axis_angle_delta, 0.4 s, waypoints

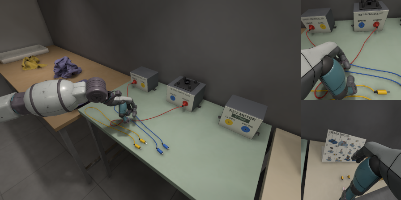R 714 -366 1269, 0 0 -100, 82 -57 0, 119, tips 21 -14 152, 30 130 154, 6 130 155. L 720 360 927, -2 -43 -90, -93 -33 17, 12, tips 24 -36 133, 26 -81 135, 9 -55 93. Base. Camera 340 -84 1485, 61 51 -60, 63 -77 -1

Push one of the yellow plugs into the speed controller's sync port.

right position: 0.0 0.0 0.0; thumb: 0.0 0.0 0.0
left position: -3.4 -5.5 -2.8; rotation: -0.05 0.01 -1.00 13.0; gripper: 1.2; thumb: 0.0 0.1 0.0; index: 0.0 0.0 0.0; middle: 0.0 0.0 0.0
base: 0.0 0.0 0.0
